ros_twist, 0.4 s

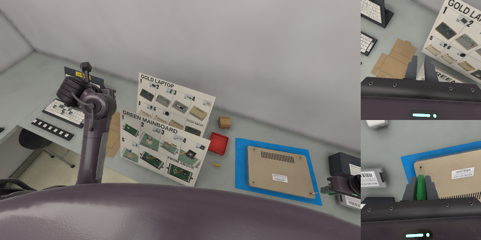R 255 -595 125, 0 0 -100, 20 98 0, 18. L 494 330 330, 56 6 -83, 10 -99 0, 14. Base. Camera 122 4 813, 52 5 -85, 9 -100 0

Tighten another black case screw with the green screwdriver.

right_twist: {linear: {x: -0.001, y: -0.004, z: -0.001}, angular: {x: 0.01, y: -0.02, z: 2.25}}
right_gripper: {position: 0.000}
left_twist: {linear: {x: 0.000, y: 0.000, z: 0.000}, angular: {x: 0.00, y: 0.00, z: 0.00}}
left_gripper: {position: 0.014}
cmd_vel: {linear: {x: 0.000, y: 0.000}, angular: {z: 0.000}}
